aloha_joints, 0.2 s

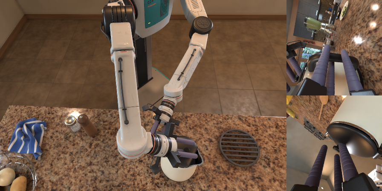R joints 127 23 -24 59 89 -88 7, 784 -451 227, 49 64 -60, -37 -47 -80, 38. L joints 76 -23 83 47 -26 7 46, 643 -506 128, 40 -90 -16, -53 -9 -84, 36. Torso joints 782. Camera 840 -680 896, -44 32 -84, 65 76 -5
[1.319, -0.396, 1.440, 0.821, -0.446, 0.114, 0.805, 0.31, 2.221, 0.397, -0.417, 1.027, 1.556, -1.530, 0.119, 0.33, 0.782]

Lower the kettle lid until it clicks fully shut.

[1.315, -0.399, 1.447, 0.811, -0.464, 0.101, 0.793, 0.53, 2.219, 0.398, -0.417, 1.028, 1.553, -1.532, 0.112, 0.33, 0.782]
